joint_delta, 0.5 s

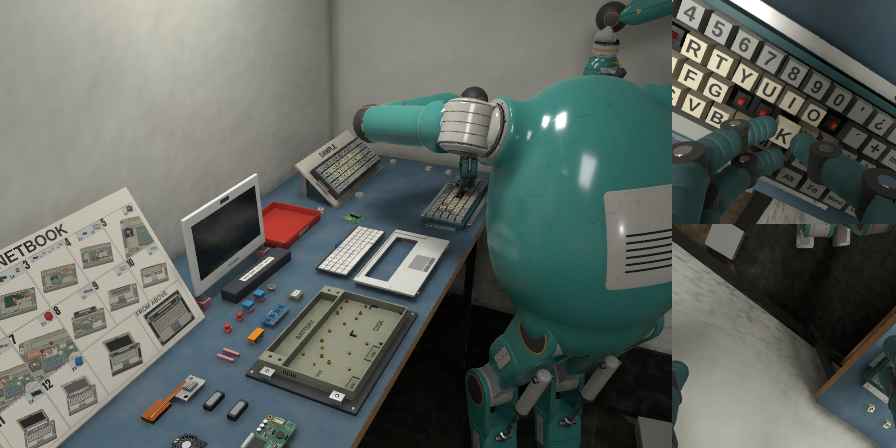R joints 19 141 22 134 -40 69 140, 290 -231 263, 0 0 -100, 0 100 0, 126, tips 0 -75 146, 12 74 147, -12 74 147. L joints 86 41 -65 112 -102 96 72, 407 52 54, 0 2 -100, 97 -24 -1, 6, tips 0 13 145, 12 -13 147, -12 -7 146. Torso joints 439. Base. Camera -949 759 710, 86 -21 -46, -25 -97 -2

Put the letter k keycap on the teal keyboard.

L497496492497492493475497t500498499i500502500m500499500
